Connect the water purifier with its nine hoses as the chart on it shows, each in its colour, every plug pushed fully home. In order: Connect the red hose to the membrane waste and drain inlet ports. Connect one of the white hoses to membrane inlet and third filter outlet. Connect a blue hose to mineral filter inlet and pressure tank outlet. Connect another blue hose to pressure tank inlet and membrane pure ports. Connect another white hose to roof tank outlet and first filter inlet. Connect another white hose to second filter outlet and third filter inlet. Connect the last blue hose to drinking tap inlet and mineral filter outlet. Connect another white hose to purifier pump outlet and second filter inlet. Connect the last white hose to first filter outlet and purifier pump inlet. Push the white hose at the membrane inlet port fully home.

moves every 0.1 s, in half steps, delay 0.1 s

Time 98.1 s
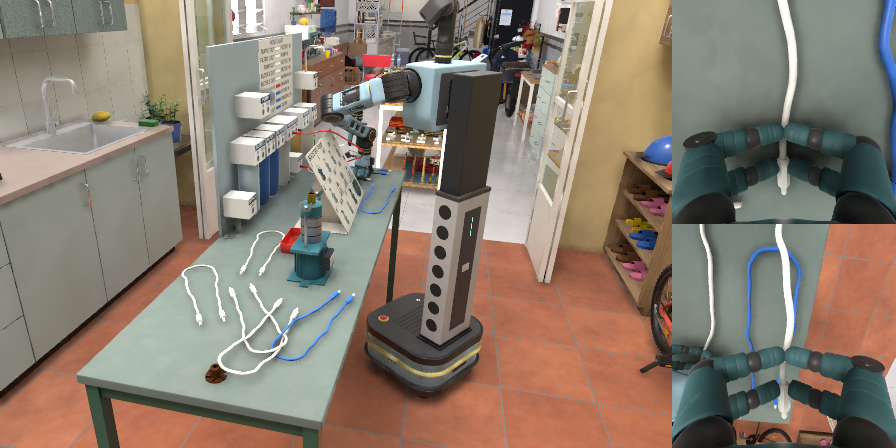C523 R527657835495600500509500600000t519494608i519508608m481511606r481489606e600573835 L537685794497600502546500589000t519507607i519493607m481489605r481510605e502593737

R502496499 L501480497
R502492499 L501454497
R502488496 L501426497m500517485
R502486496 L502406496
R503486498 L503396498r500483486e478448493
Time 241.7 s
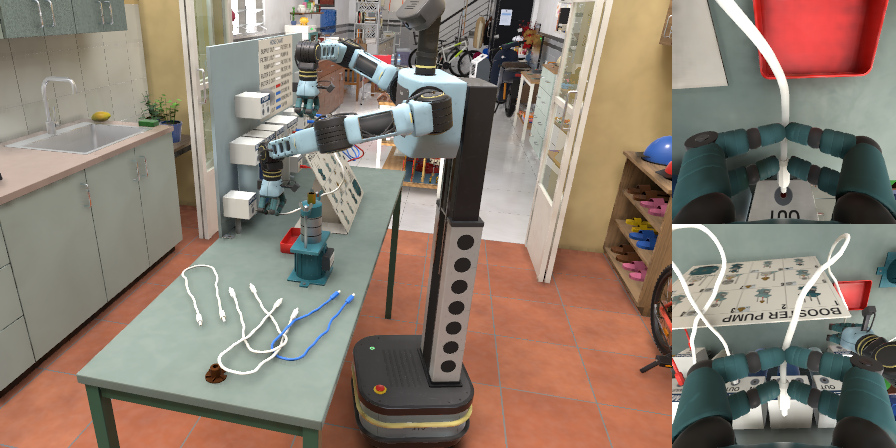C523 R481593681499600500476500403000t519494607i519508609m481510607r481489608e514544750 L455664635499600500475500403000t519507608i519494606m481489607r481510607e504581582

L478500504
L480498504
L480498502t500487488
L482498503
L487498500m500519483
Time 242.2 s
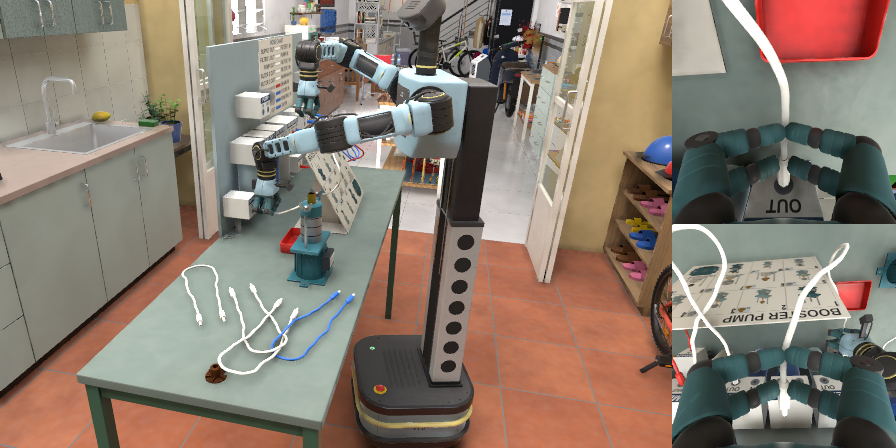C523 R481593681499600500476500403000t519494607i519508609m481510607r481489608e514544750 L451664636499600500476500403000t519507608i519494606m481489607r481510607e504582587

L489498501
L487498502
L485498502
L485498502
hold
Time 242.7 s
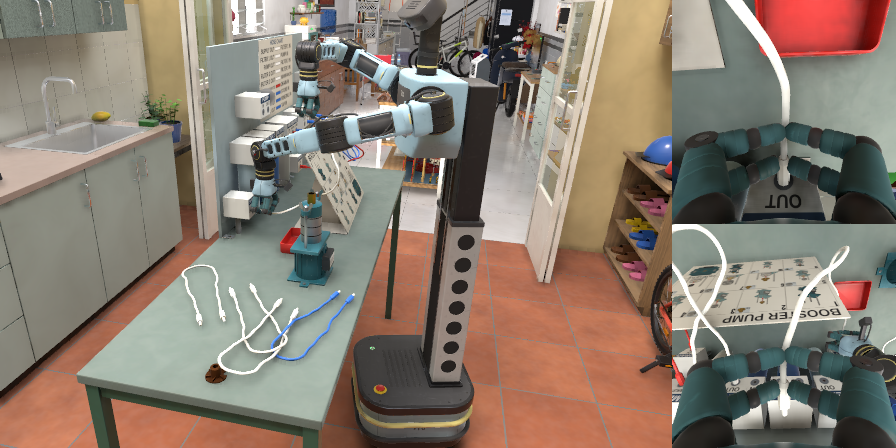C523 R481593681499600500476500403000t519494607i519508609m481510607r481489608e514544749 L449664637499600500476500403000t519507608i519494606m481489607r481510607e504583589

L487498500
hold
hold
L487498502
hold
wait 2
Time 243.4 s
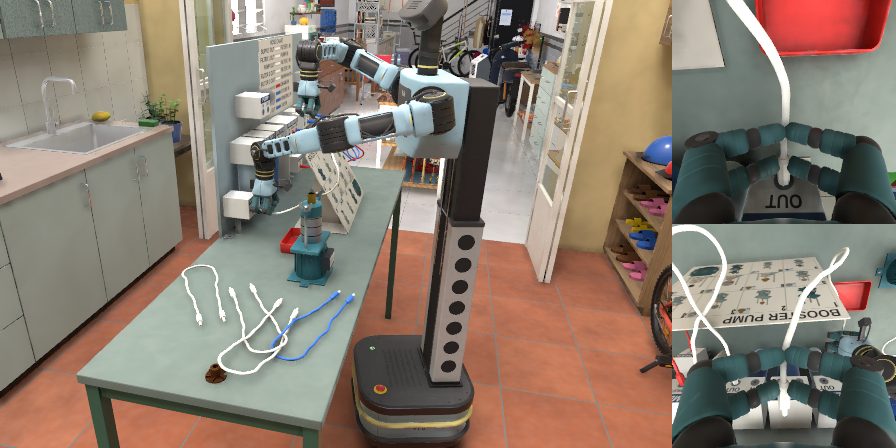C523 R482593680499600500476500403000t519494607i519508609m481510607r481489608e514544749 L449664637498600501476500403000t519507608i519494606m481489607r481510607e504583590

L496498499t500489490i500515487m500517485r500484486
L505498497t500497495i500505495m500508493r500492494
L506498495t500508500i500492502m500497500r500504501
L505498497t500511501i500487503m500492502r500508502
Lt500511502i500486504m500492502r500509502
Lt500506502i500488503m500493502
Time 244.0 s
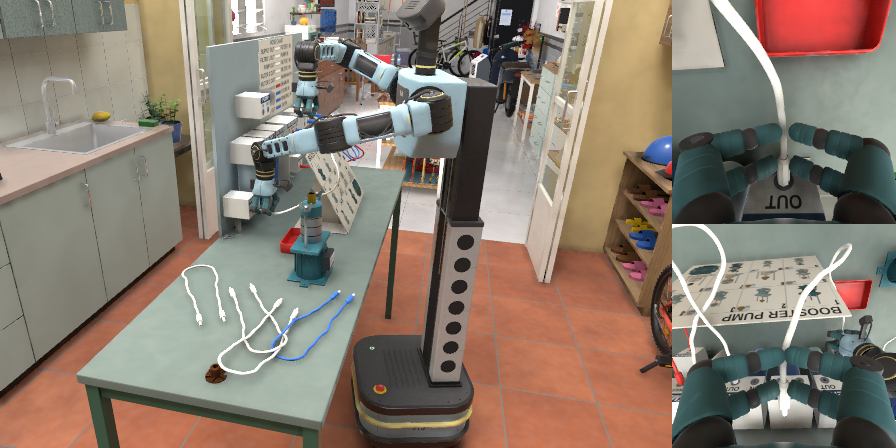C523 R480593681500600500476500403000t519494607i519508609m481510607r481489608e514544750 L449664637498600500476500403009t519514608i519488607m481486608r481514608e504583588

L511490497t500502500i500495501m500497500r500503501
L516480496i500500499m500499500
L521460494i500502500m500501500
L525438493i500502500m500501500r500499500
L532408491
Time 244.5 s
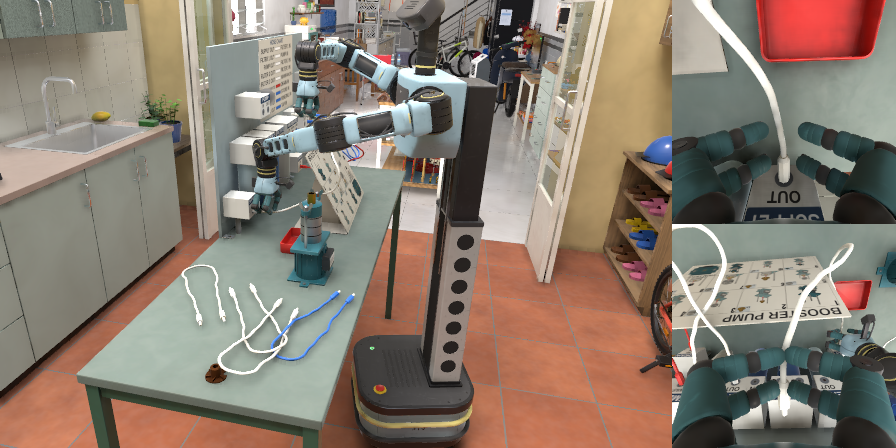C523 R481593681499600500476500403000t519494607i519508609m481510607r481489608e514544750 L451661636498600500476500403024t519520609i519480609m481480609r481520609e504581585

L536382490e501434450
L536358490
L536346490499502498500
L534340492
R501500498 L533338489e511426476
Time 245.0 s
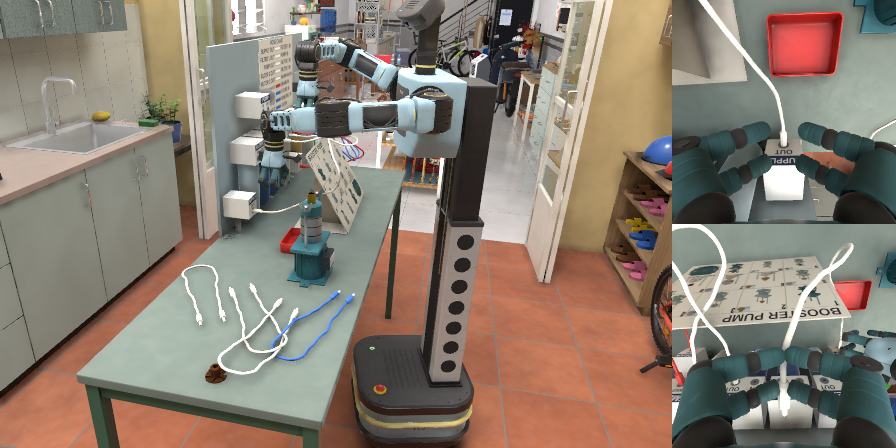C523 R481593681499600500476500403000t519494607i519508609m481510607r481489608e514544750 L458636635498600501475500403023t519520609i519481609m481481609r481519609e504568574

R499502491 L531342482e515428477
R496506478 L526350468e521432473
R489512453 L517366445
R480520427 L507382421
R470530399 L495400394
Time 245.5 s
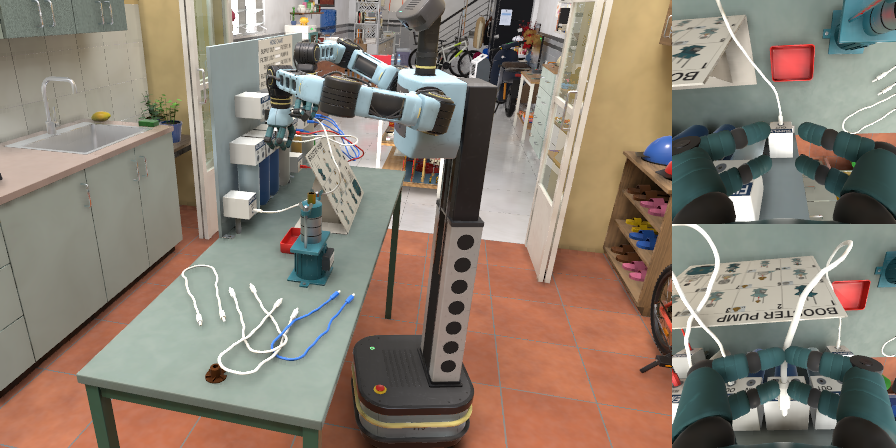C523 R480594678500600500476500403000t519494607i519508609m481510607r481489608e512544747 L463604630498600500475500403023t519520609i519481609m481481609r481519609e508553566

R461542381501502502500 L485414376
R452558383e449514386 L483430376
R445574398 L486444389
R442588430 L490458417
R441594459 L494470444e513490485
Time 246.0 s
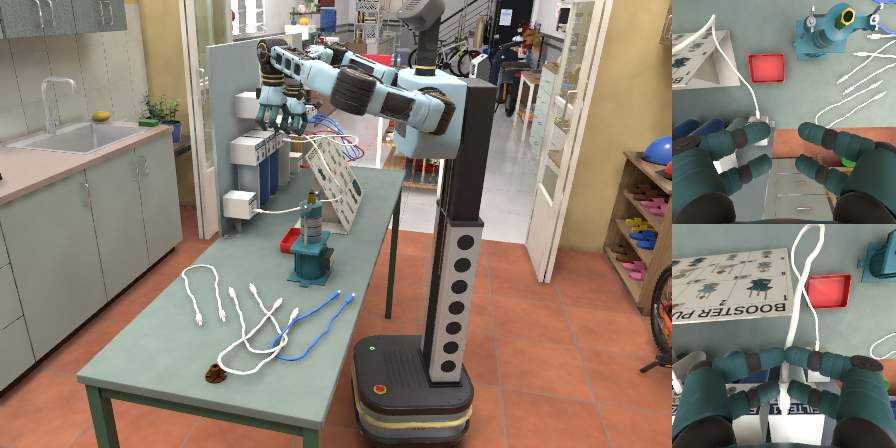C523 R470604655500600502475502403000t519494607i519508609m481510607r481489608e501546725 L460586606499600501475500403023t519520609i519481609m481481609r481519609e516549554

R446590486 L498482472e508490494
R454578501
R469556505 L502496499
R481534507
R493516504
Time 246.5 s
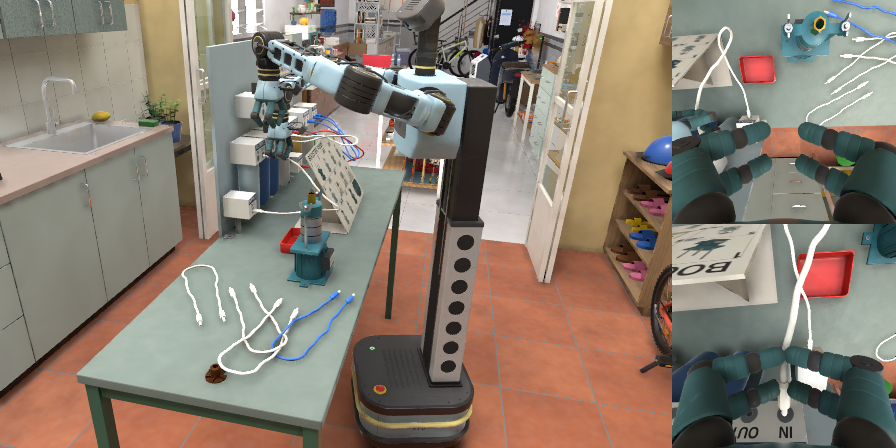C523 R459622650500600501475501403000t519494607i519508609m481510607r481489608e497556716 L459583598499600500475500403023t519520609i519481609m481481609r481519609e518547552

hold
hold
hold
hold
hold
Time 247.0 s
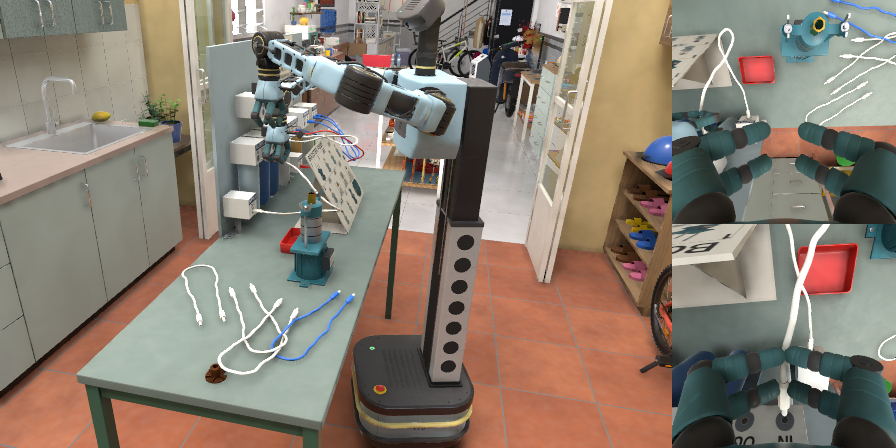C523 R458624650499600501476500403000t519494607i519508609m481510607r481489608e497557716 L459582598499600500475500403023t519520609i519481609m481481609r481519609e518547552

hold
R503500505 L503500503
R502500507
hold
L503498503
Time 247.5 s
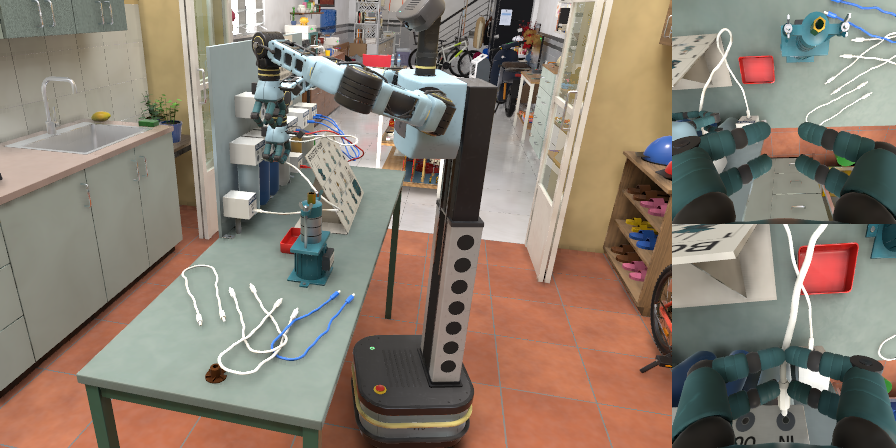C523 R458624651499600501475500403000t519494607i519508609m481510607r481489608e497557716 L459583598499600500475500403023t519520609i519481609m481481609r481519609e518547552

hold
hold
hold
hold
R507496498499498498500
R512492495497496495500
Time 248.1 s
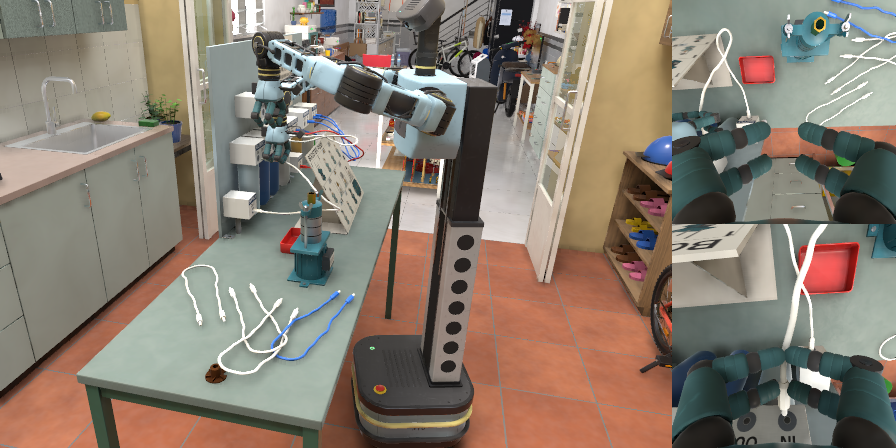C523 R458624651499600501475500403000t519494607i519508609m481510607r481489608e497557716 L459583599499600500475500403023t519520609i519481609m481481609r481519609e518547552

hold
hold
hold
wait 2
R499498502
R495500503499500502500
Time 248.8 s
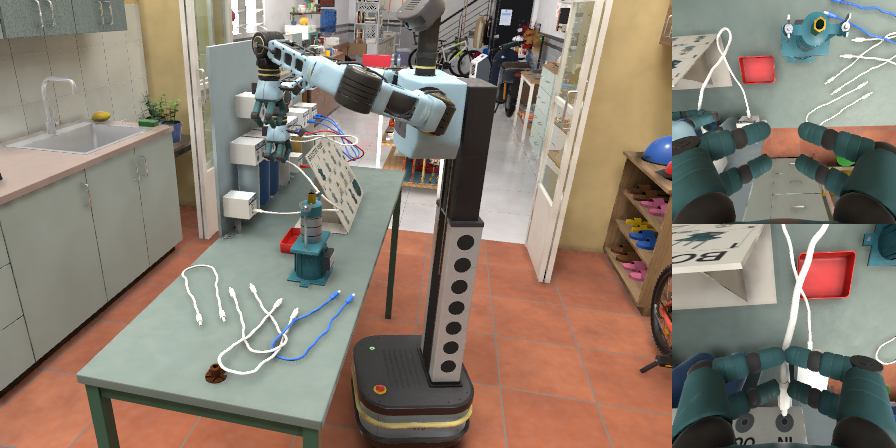C523 R459623650501600500477500403000t519494607i519508609m481510607r481489608e497557716 L459583599499600500475500403023t519520609i519481609m481481609r481519609e518547552

R488500505
R481500507
R479498508
R477498508
R479498506
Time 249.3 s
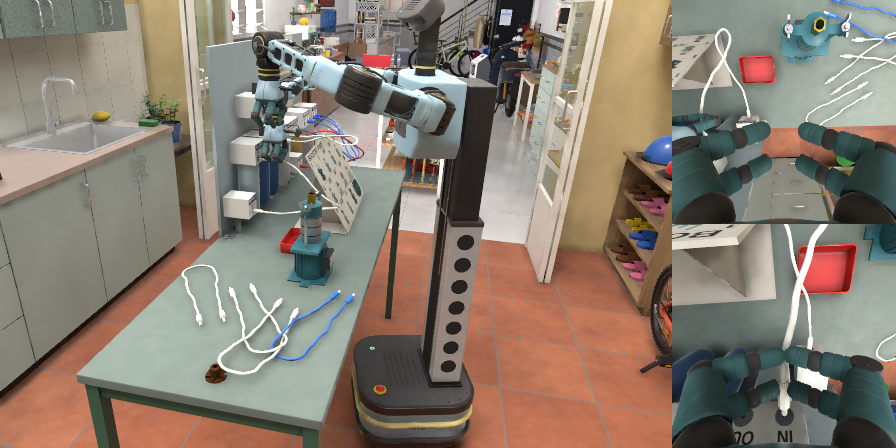C523 R456624651500600500477500403000t519494606i519508609m481510607r481489608e496558716 L459583599499600500475500403023t519520609i519481609m481481609r481519609e518547552

R479498506
R481500507
R486500506
R488500507
R486500506
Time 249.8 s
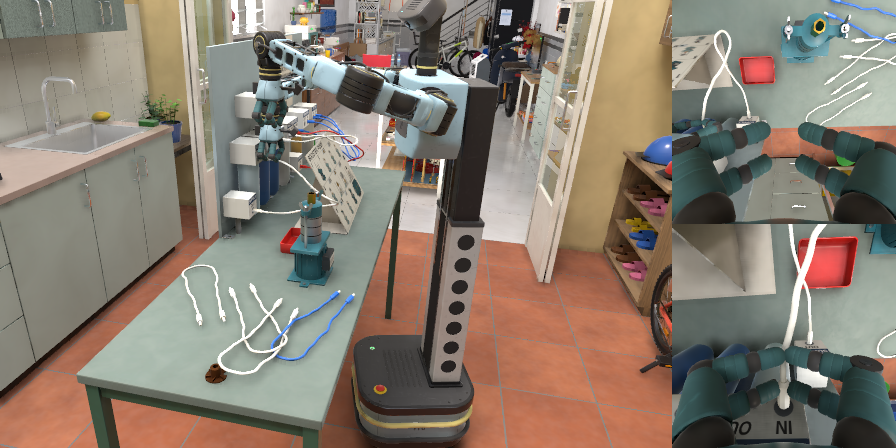C523 R453623651500600500477500403000t519494606i519508609m481510607r481489608e496559714 L460582598499600500475500403023t519520609i519481609m481481609r481519609e518547552

R483500507500500500500
R483500507
R486500506
R486498506
hold
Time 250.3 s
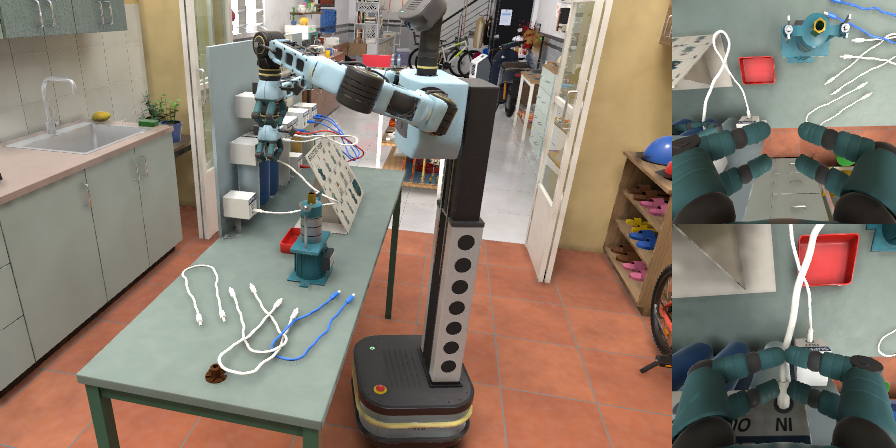C523 R452623652500600500477500403000t519494606i519508609m481510607r481489608e496559714 L460582598499600500475500403023t519520609i519481609m481481609r481519609e518547552

R484498505
R483500507
hold
hold
hold
R499502504t500510492i500483483m500484486r500518484
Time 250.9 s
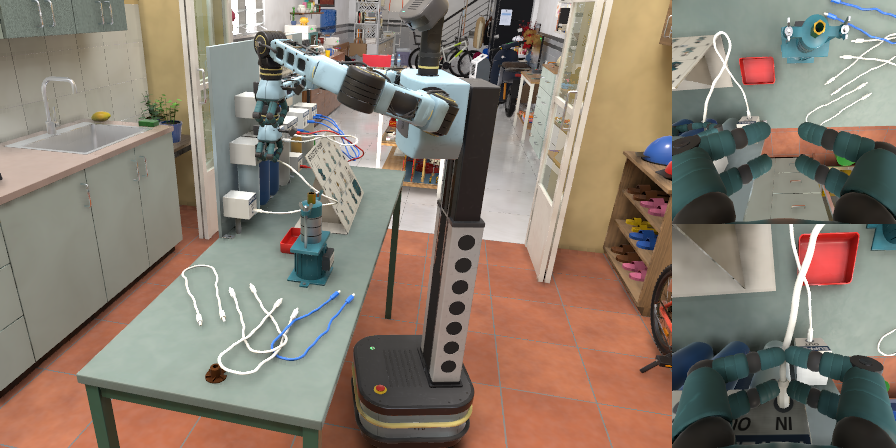C523 R452623652500600500477500403000t519494606i519508609m481510607r481489608e496559713 L460582598499600500475500403023t519520609i519481609m481481609r481519609e517547553

R503500503t500501497i500493491m500493493r500509492
Rt500491501i500506498m500505500r500497499
Rt500488503i500511500m500509502r500492501
Rt500487504i500513502m500509503r500492502
R506496502t500494502i500508502m500507502
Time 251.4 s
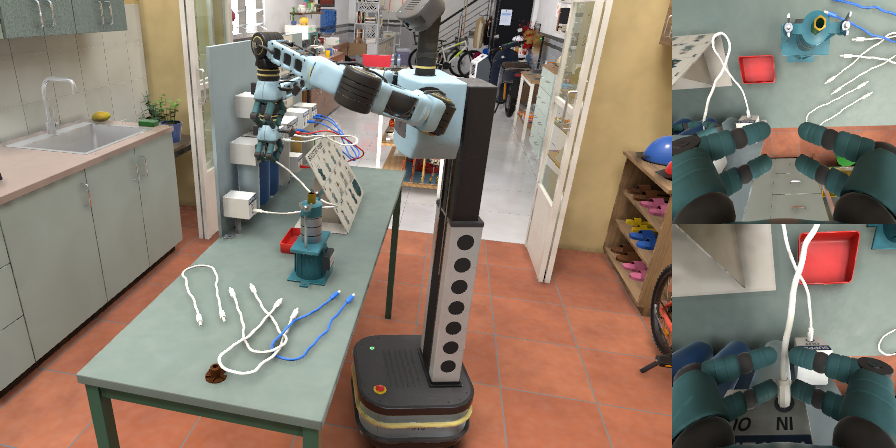C523 R451624652500600500477500403014t519484608i519514608m481515608r481484608e496559714 L459583599499600500475500403023t519520609i519481609m481481609r481519609e517547552

R510492501i500503501m500503501r500498501
R516484501
R526472497m500499500
R539458495
R555440492
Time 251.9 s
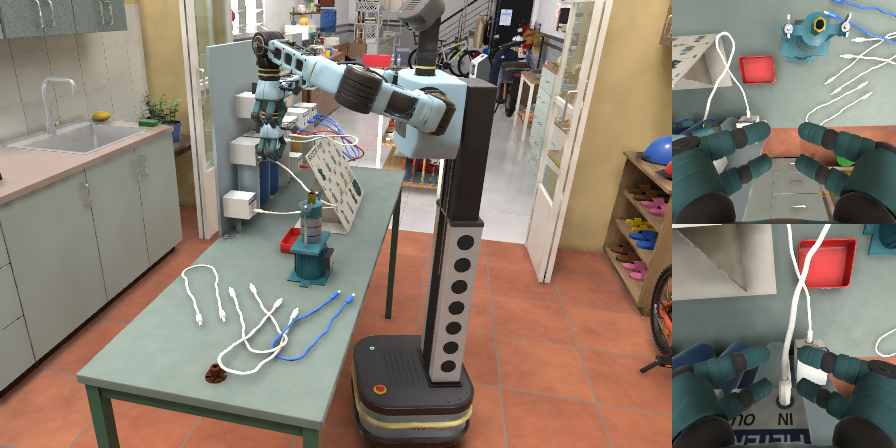C523 R454621651500600500477500403023t519481609i519519609m481520609r481481609e496558715 L459583599499600500475500403023t519520609i519481609m481481609r481519609e518547552

R568428489500502500500
R574426489e512454514
R570432490e512458510
R554446494
R539462495
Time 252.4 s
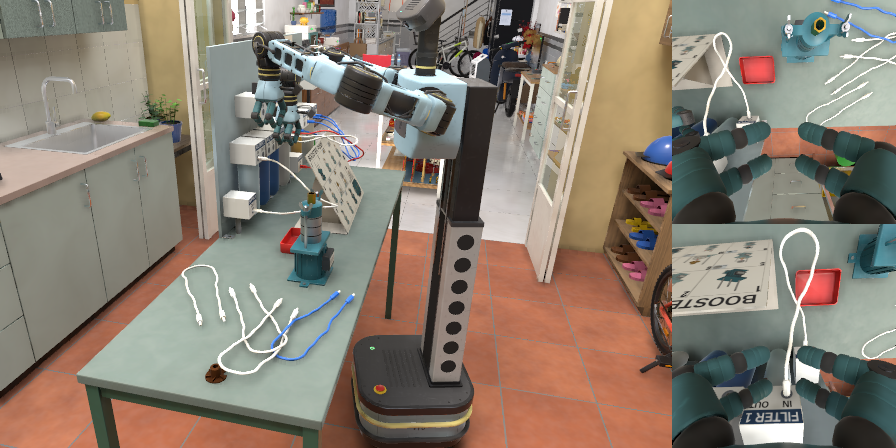C523 R468606649499600500476499403023t519481609i519519609m481519609r481481609e499549719 L459582599499600500475500403023t519520609i519481609m481481609r481519609e518547552

R523478499501502498500
R513490500
hold
hold
hold
R506494500500492500500 L508498500500492500500
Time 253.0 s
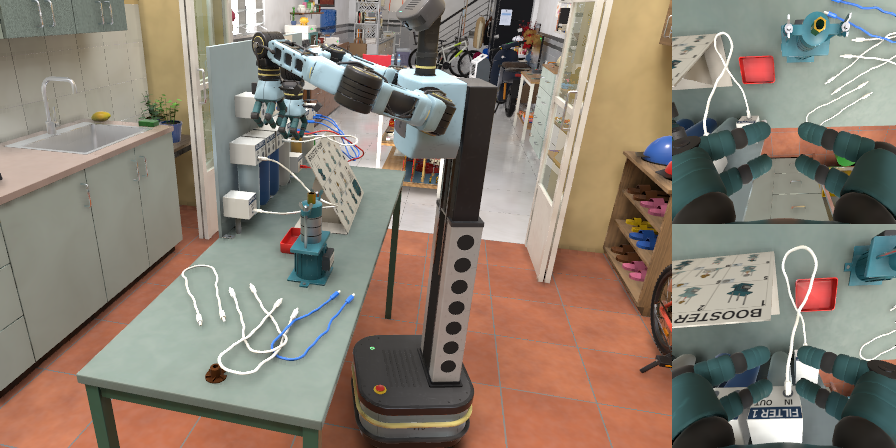C523 R471603648500600500476500403023t519481609i519519609m481519609r481481609e500547720 L459583599499600500475500403023t519520609i519481609m481481609r481519609e518547552

R511488499500484500500 L513498500500482500500
R520480498500470500500 L521498498500466500500
R526472497500456500500 L531498495500450500500
R535464496500440500500 L541500496500432500500
R541458496500430500500 L546500499501420498500
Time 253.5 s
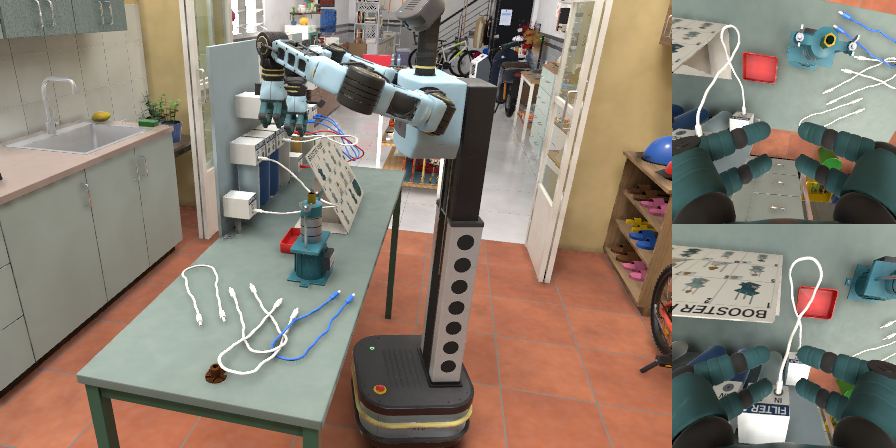C523 R474599648500600500495500400023t519481609i519519609m481519609r481481609e500546720 L463583598499600500497500400023t519520609i519481609m481481609r481519609e519547550

R544458501500422500500e505488504 L546502508501412498500e517492484
R541464508501416498500e506490508 L543502515501408496500e513488491
R537472515502414499500 L540504527501406496500
R533478523502414499500 L536506534501406496500
R531484528502414499500 L534508540503406497500
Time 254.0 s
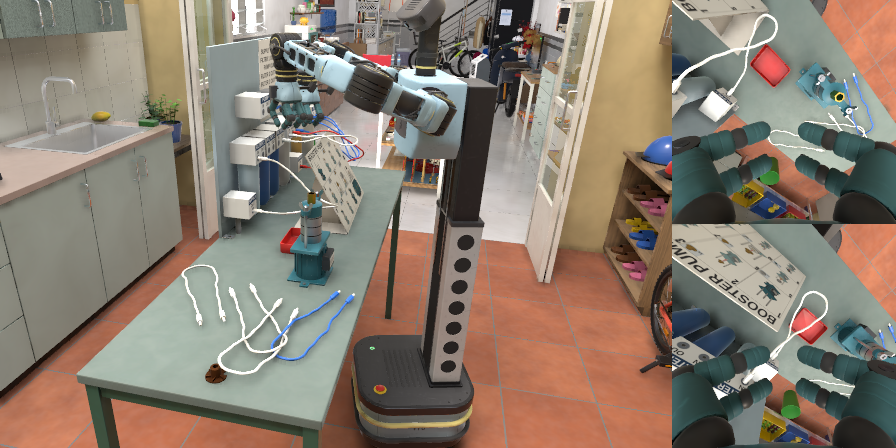C523 R483592649500600500552500415023t519481609i519519609m481519609r481481609e501544722 L472583600500600500559500419023t519520609i519481609m481481609r481519609e523546547

R530488532503414497500 L533508542503406497500
R529490534503414497500e503508524 L535506544505406497500e500486506
R527490533503414497500e505506525 L535506542504406499500e502484507
R527490533502414499500e505506525 L535506542504406499500e503484505
R529490534504416499500e505508525 L533506542504408499500e502486507
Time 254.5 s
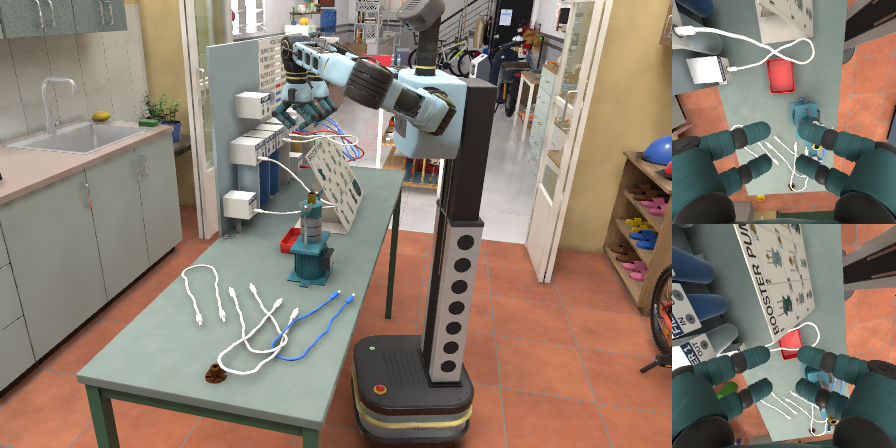C523 R488589655500600502593500463023t519481609i519519609m481519609r481481609e502546728 L478585609501600502597500476023t519520609i519481609m481481609r481519609e523543547

R529490534504416499500e506510523 L531506537504418499500e500486506
R528492532504418499500e506510523 L526506533504428499500e502488507
R525492528504428499500 L520504525502446501500
R520494523504440499500 L516504517502462501500
R516494517502454501500e506500514 L510500509502480501500
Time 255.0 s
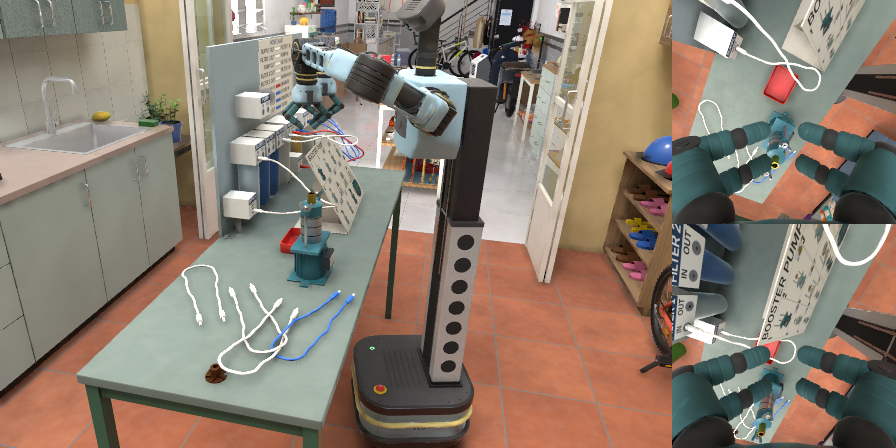C523 R494587662498600504598501521023t519481609i519519609m481519609r481481609e503548733 L484587616499600504596500530023t519520609i519481609m481481609r481519609e524540549

R511496512502468501500e507492511
R508498507500482500500
hold
hold
hold
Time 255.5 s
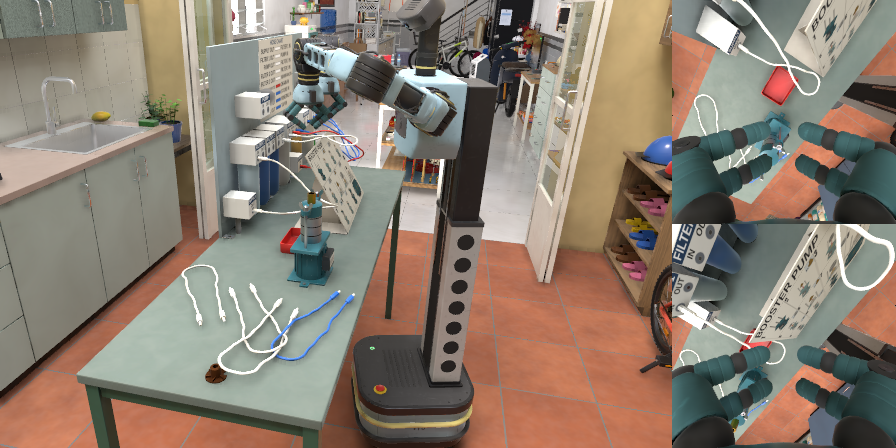C523 R495587664498600504592500539023t519481609i519519609m481519609r481481609e504547736 L484587617499600505594500535023t519520609i519481609m481481609r481519609e524540549

hold
B501503499
B503509497
B505516495
B507523494
B509530492
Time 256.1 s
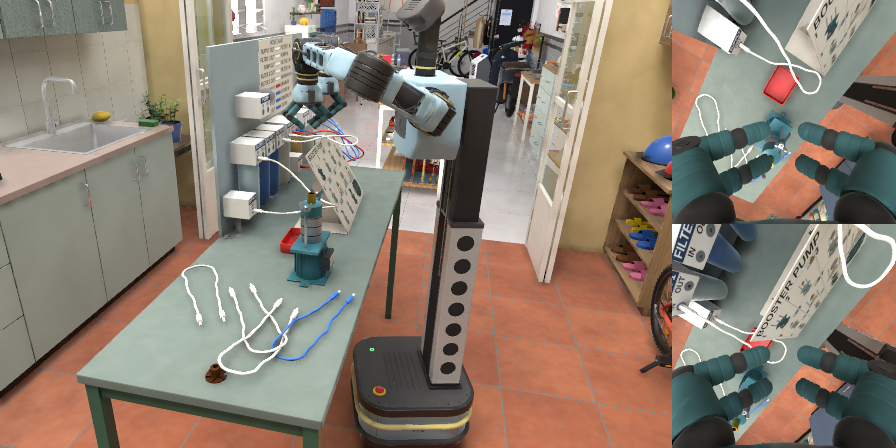C523 R495587662498600504592501539023t519481609i519519609m481519609r481481609e504547733 L483586615499600505594500534023t519520609i519481609m481481609r481519609e522540546

B511535490
B513540488
B515546487
B516551485
B517554484
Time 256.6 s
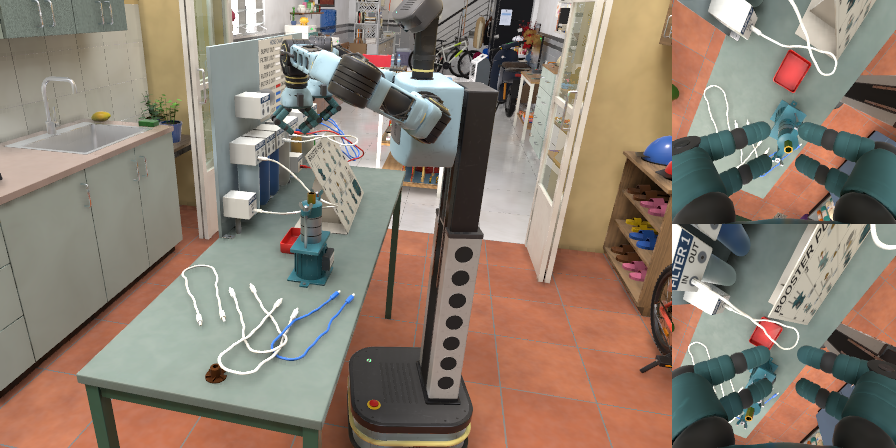C523 R490587645498600504594500535023t519481609i519519609m481519609r481481609e502547716 L476587598499600505595500531023t519520609i519481609m481481609r481519609e513540528

B518557483
B520561483
B521563482
B521565481
B521566481
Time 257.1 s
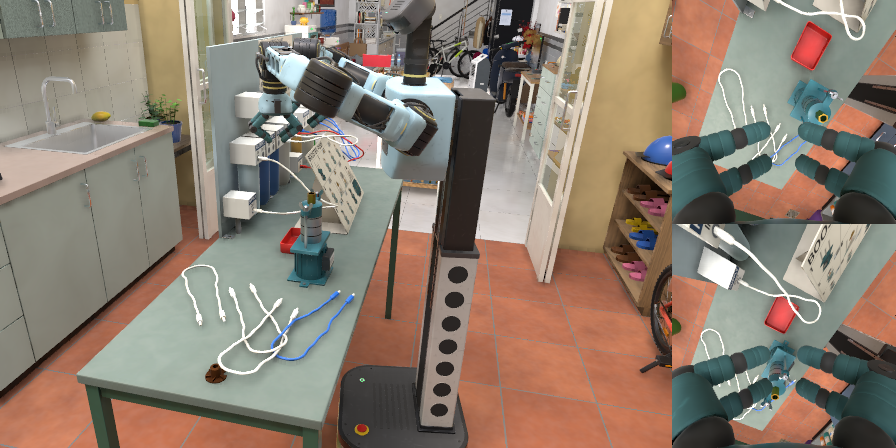C523 R480587618498600505596500529023t519481609i519519609m481519609r481481609e497547689 L464587573499600505597500524023t519520609i519481609m481481609r481519609e496540500

B521566481
B521565481
B521564481
B521562482
B520559483
